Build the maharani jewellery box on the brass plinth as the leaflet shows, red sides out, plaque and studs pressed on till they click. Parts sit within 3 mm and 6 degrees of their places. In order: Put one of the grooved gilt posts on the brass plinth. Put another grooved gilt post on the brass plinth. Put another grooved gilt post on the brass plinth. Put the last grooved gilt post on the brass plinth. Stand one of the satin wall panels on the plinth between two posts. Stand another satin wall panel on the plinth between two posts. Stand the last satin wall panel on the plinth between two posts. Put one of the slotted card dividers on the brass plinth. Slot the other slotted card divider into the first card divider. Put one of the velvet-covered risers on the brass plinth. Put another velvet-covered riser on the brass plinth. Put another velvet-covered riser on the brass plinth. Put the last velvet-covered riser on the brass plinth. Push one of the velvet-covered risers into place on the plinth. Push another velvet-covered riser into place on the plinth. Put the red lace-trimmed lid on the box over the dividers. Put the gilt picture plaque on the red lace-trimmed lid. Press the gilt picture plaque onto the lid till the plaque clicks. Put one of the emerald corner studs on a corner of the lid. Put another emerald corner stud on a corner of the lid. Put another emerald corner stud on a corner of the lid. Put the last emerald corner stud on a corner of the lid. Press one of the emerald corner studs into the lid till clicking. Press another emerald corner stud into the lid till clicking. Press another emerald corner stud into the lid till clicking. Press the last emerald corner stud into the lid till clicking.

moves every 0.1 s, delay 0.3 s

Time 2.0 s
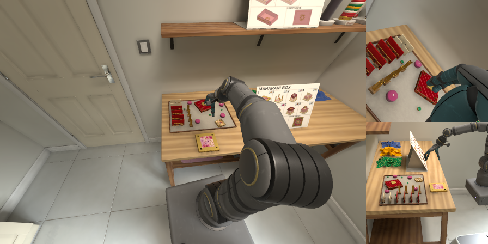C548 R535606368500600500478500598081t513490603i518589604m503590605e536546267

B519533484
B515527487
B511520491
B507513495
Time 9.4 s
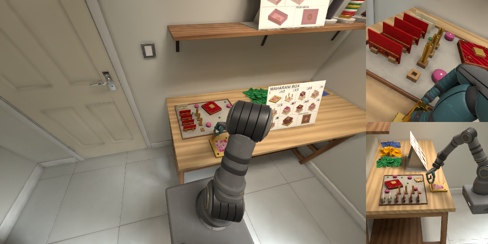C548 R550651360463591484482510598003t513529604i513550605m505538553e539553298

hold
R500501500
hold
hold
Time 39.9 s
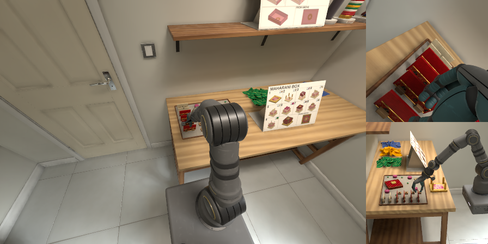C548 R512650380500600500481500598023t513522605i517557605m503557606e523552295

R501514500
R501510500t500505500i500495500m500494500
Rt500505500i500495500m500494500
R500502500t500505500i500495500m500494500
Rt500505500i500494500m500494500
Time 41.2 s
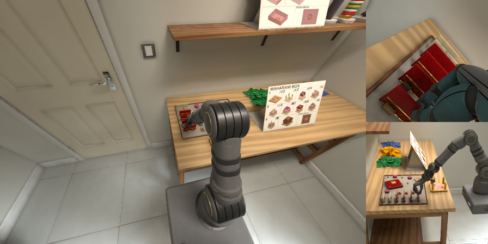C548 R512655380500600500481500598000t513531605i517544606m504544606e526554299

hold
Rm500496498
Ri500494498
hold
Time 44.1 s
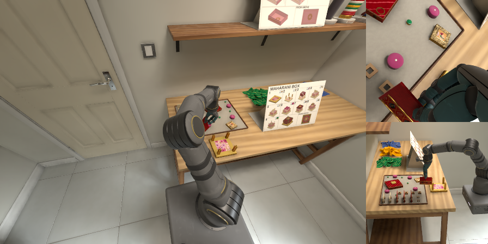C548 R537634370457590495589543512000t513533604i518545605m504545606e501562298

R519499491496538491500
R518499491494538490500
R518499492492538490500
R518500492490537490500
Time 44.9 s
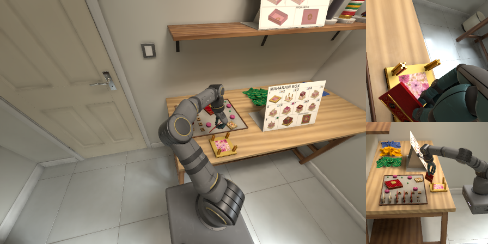C548 R552634363484597517565523427000t513533604i518545605m504545606e495575309

R511506496491520498500
R506506498495511499500
hold
R501501500
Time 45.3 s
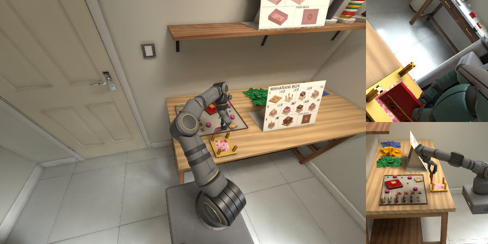C548 R559635360499600503525503403000t513533604i518545605m504545606e504586321

R501500500500500500500
hold
hold
R500500500497497501500
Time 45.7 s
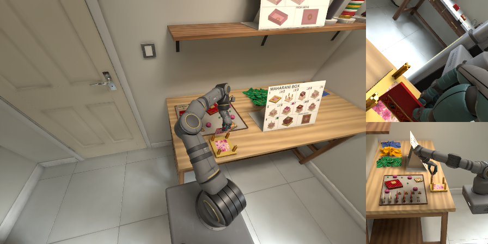C548 R560636360500600500519500402000t513533604i518545605m504545606e505587323

R499501500494495502500
R499502500494495502500
R500503501
R501503500
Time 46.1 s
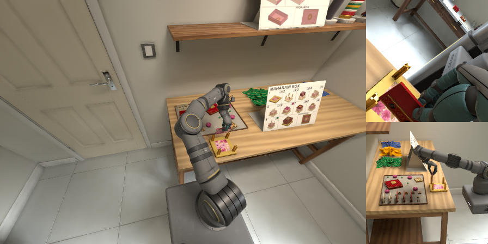C548 R560637360499600497522497402000t513533604i518545605m504545606e506588323

R501504500
R500506500
R500507500
R500505500
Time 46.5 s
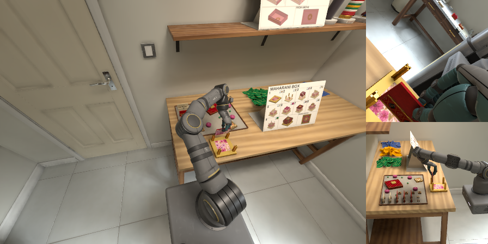C548 R560638360498600494524494403000t513533604i518545605m504545606e506589324

hold
hold
hold
R501507500
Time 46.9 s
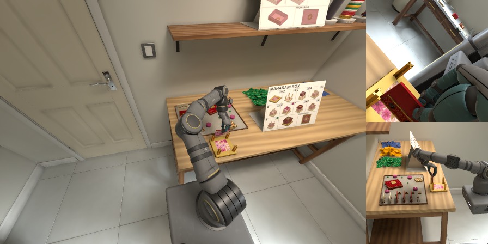C548 R560640360498600494524495403000t513533604i518545605m504545606e506589324

R501514500
R501520500
R500522500
R500521500
R500518500
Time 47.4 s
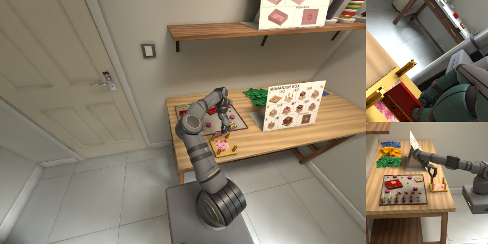C548 R560644360498600494524495403000t513533604i518545605m504545606e506591325

R500512500
R500508500
hold
hold
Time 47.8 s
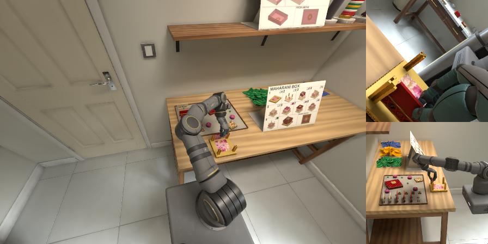C548 R560651359498600494524494403000t513533604i518545605m504545606e505594325

hold
Rt501507497i500495498m500497498
R501501500t500503499i500498499m500499499
R501500500t500499500i500501500m500501500
R501498500t500499500i500502500m500502500
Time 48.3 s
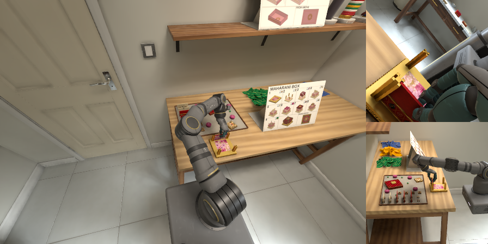C548 R560652360498600494524495403000t513533604i518545605m504545606e505594325

R500490500t500498500i500502500m500502500
R499482501500498500500t500498500i500502500m500503500
R494481504500489501500t500494500i500506500m500507500
R488486508500479501500t500491500i500509500m500510500
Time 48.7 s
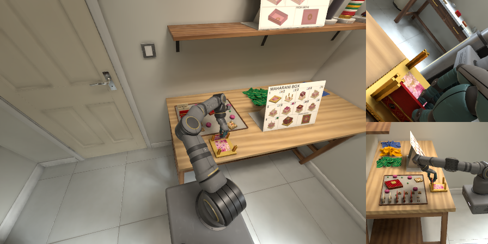C548 R560651359498600494524495403004t513531604i518547605m504547606e505593325

R483493511500470502500t500493500e477495485
R480497513500466502500
R479499514499464502500t500498500
R479500514499463501500
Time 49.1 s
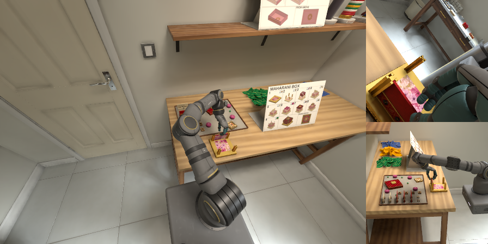C548 R557646361498600494540495408017t513525604i518554605m504555605e503591323

R479500513499463501500
R479500513499463501500
R479499513499464501500
R479500514499464501500
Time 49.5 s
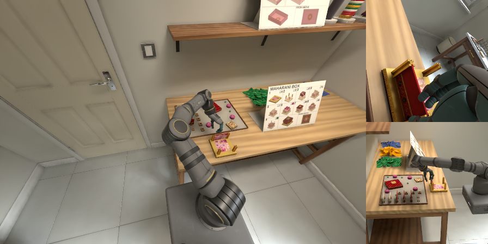C548 R548645367499600492580496441023t513522604i518557605m504557606e492588314

R479500513499463501500e486490477
R479500513499463501500e488489477
R479499513498463501500
R479499514498464501500
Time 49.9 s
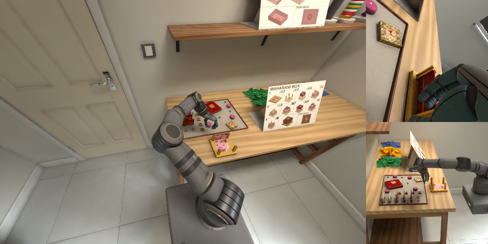C548 R541646372502600491599496484023t513522604i518557605m504557606e486584306

R479500514498464500500
R479501514499463500500
R479501513499463500500
R479501513499463500500
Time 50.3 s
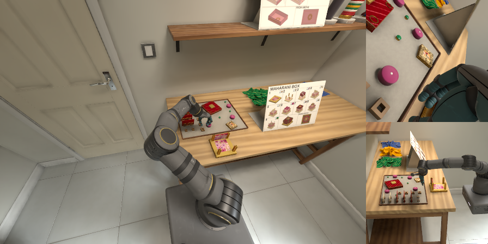C548 R533645377506599490595498530023t513522604i518557605m504557606e484578299

R479502513498464500500
R480503513498464500500
R480503513499463499500
R480503513499463499500
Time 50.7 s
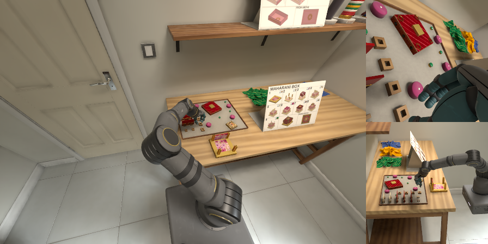C548 R525646382511599492571498571023t513522604i518557605m504557606e487571294

R479503513499463499500
R480503513499464499500
R480503513499465499500
R482503512499467499500
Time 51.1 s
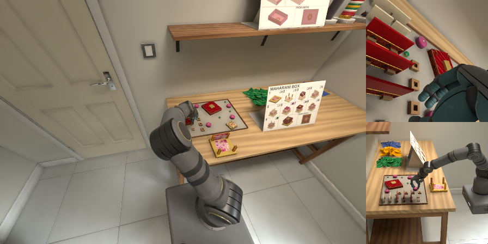C548 R517647387515599496531499595023t513522604i518557605m504557606e496563295

R485504509500474500500
R490505506500482500500
R495504503500490500500
hold
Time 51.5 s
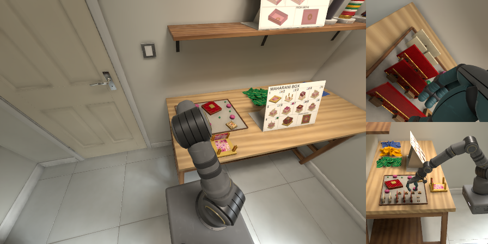C548 R511649391518598501493500600023t513522604i518557605m504557606e506559298

R500501501
hold
hold
R501506500t500502500i500498500m500497499
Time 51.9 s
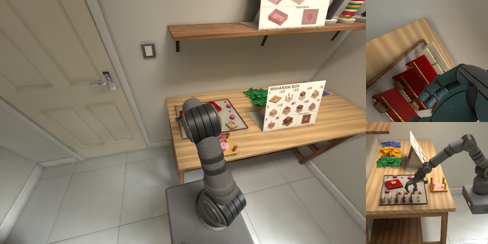C548 R509650392518598503481500598023t513522604i518557605m504557606e512558301

R501512500500501501500t500504500i500495500m500494499
R500514500m500495500
R500511500t500504500i500495500m500496500
Ri500495500m500496500
Rt500503500i500495500m500495500
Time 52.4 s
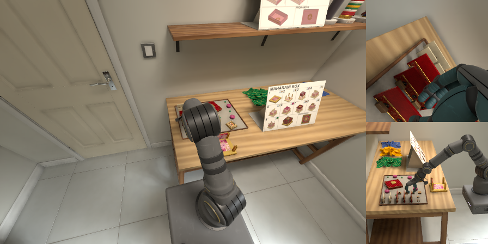C548 R509653392517598503482500598017t513524604i518554605m504554605e512559303

Rt500503500i500495500
Rt499503500i500495500m500495500
Rt499503500i500495500m500495500
Rt500504500i500496500m500495500
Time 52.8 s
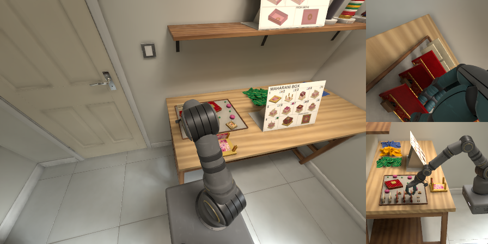C548 R509655392517599503482500598008t513528604i518548605m504549605e512560304

Rt500501500m500498500
Rt501504499i499496498m500500499
Rt501508497i499494497m500499498
Rt502510496i499494497m500498498
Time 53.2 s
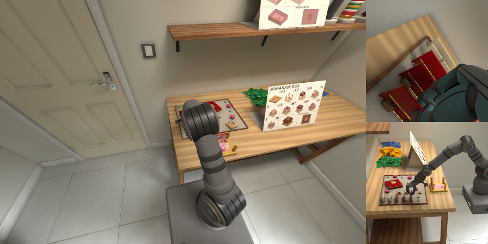C548 R509655392517599503482500598002t513530604i518544606m504544606e512560304

Rt501509497
hold
hold
hold
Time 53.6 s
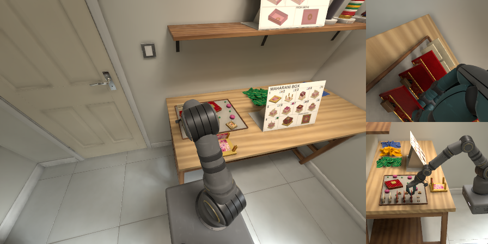C548 R509655392517599503482500598000t513531604i517543605m504544605e512560304

Rt500508497
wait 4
R500491500
R502482499500501500500
R508475492500508500500
R516473484500516500500
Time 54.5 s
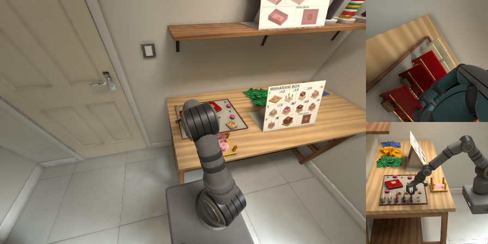C548 R509655392517599503482500598000t512531604i517543605m504544605e512560304

R523473475500526500500
R529473469500532500500
R533474466500535499500
R534476465500536499500
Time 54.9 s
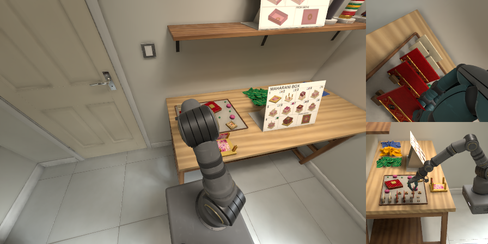C548 R514645387517599500499500600000t512531604i517543605m504544605e508556295

R534482465499537499500e473508473
R534487465499537500500e474512480
R534493465500537499500e475514486
R534496465500536499500e478514492
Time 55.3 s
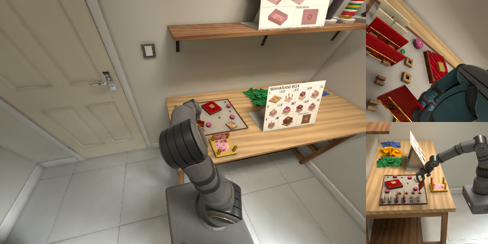C548 R524637376516599494537500593000t512531604i517543605m504544605e501556285

R535499465499536499500
R534500465499536500500
R533500467499535500500
R530501469499532499500
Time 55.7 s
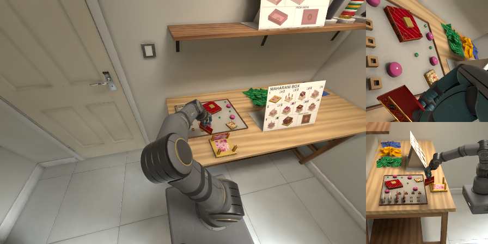C548 R536635362511599488574500567000t512531604i517543605m504544605e492560279

R524504476499525499500
R517506483500517499500
R509505491500509500500
R504503497
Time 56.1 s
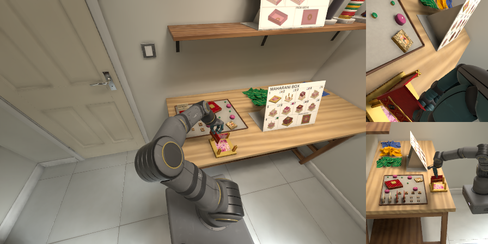C548 R548635349504599483596500527000t512531604i517543605m504544605e487565281

R501501500499501500500
R501500501
hold
hold
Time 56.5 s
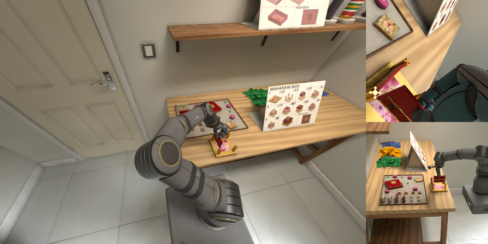C548 R550637347503599483598500519000t512531604i517543605m504544605e486566282

R501501501502501498500
R502502501503501497500
R502502500503501497500
R501502500
R501504500
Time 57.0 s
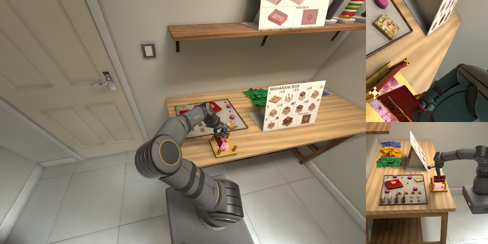C548 R550637347504598483598499518000t512531604i517543605m504544605e486567282

R500505501
R501506501
R501507501
hold
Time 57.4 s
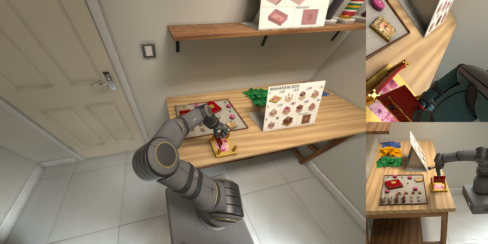C548 R550638347506599486598496517000t512531604i517543605m504544605e484568282

hold
R500500500
hold
hold
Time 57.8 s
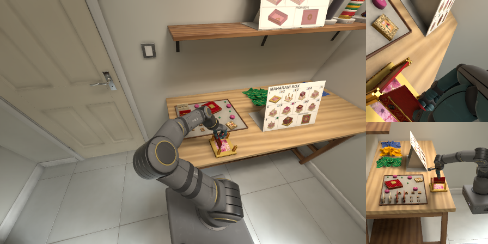C548 R551640347506599486598496517000t512531604i517543605m504544605e484569283

R501507500
R501514501
R501520501
R500522501
R500521500
R500518500
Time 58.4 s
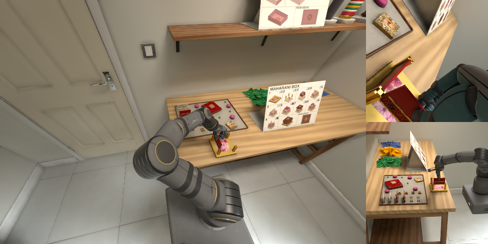C548 R551643347506599486598496517000t512531604i517543605m504544605e484570285

R501512500
R501508500
hold
hold
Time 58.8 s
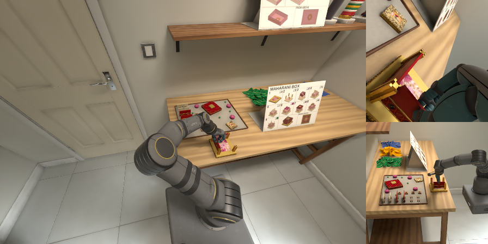C548 R550650347506599486598496517000t512531604i517543605m504544605e483572287

hold
R500501501t501506498i500495498m500498499
Rt500502500i500498500m500499500
Rt500499500i500501500m500501500
